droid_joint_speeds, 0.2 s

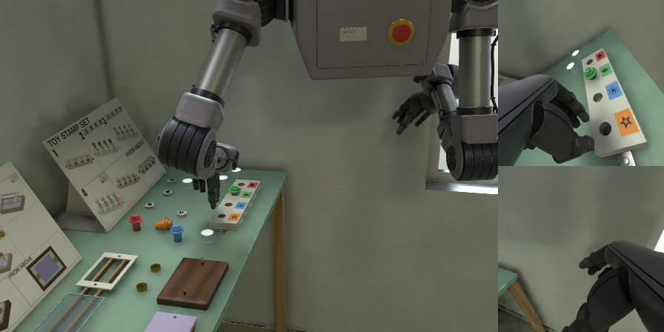R joints -23 0 137 21 -70 24, 361 -178 232, 10 57 -81, 98 -19 -1, 96, tips 15 -12 123, 26 105 124, 5 106 125, -16 106 122, -40 102 103. L joints -47 22 118 4 -33 19, 226 352 77, 2 -1 -100, -100 -1 -2, 21, tips 15 -30 125, 22 -67 126, 5 -67 125, -11 -40 65, -27 -38 59. Torso joints 570. Base. Camera -1129 215 759, 92 2 -39, 1 -100 -4

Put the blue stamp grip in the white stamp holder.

[0.00, -0.01, 0.00, 0.00, 0.00, -0.01, 0.00, 0.000, 0.000, 0.000, 0.000, 0.000, 0.000, 0.000, 0.000, 0.000, 0.000, 0.000, 0.000, 0.000, 0.000, 0.000, -0.24, 0.16, -0.17, -0.88, 0.17, 1.46, 0.46, 0.001, 0.012, 0.000, 0.001, -0.006, -0.005, 0.000, -0.007, 0.001, 0.000, 0.000, 0.000, 0.000, 0.000, 0.000, 0.000, 0.000, 0.000, 0.00]
